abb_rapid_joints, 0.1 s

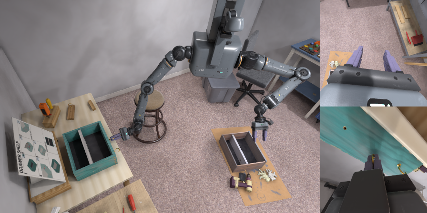R joints 29 43 -100 39 56 -60 -123, 475 -670 957, 57 -82 0, 57 39 -72, 7. L joints 81 79 -109 130 -39 -50 -48, 451 362 1116, 63 13 -77, 21 -98 0, 60. Torso joints 785. Base. Camera 1296 -296 2222, -69 -3 -72, -10 99 5
T_ROB_R: MoveAbsJ [29.3,42.6,-100.5,38.8,56.0,-59.9,-122.6], vmax, fine, tool0;
T_ROB_R: g_MoveTo 7.2;
T_ROB_L: MoveAbsJ [81.4,79.2,-108.6,129.6,-39.2,-49.7,-48.5], vmax, fine, tool0;
T_ROB_L: g_MoveTo 60.3;
Set_torso [785.0];
Set_base [0.0,0.0,0.0];

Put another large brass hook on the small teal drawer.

T_ROB_R: MoveAbsJ [25.8,41.1,-91.1,36.7,58.0,-53.6,-100.9], vmax, fine, tool0;
T_ROB_R: g_MoveTo 0.3;
T_ROB_L: MoveAbsJ [81.5,79.3,-108.5,129.6,-39.4,-49.6,-48.4], vmax, fine, tool0;
Set_base [0.1,-0.3,0.0];
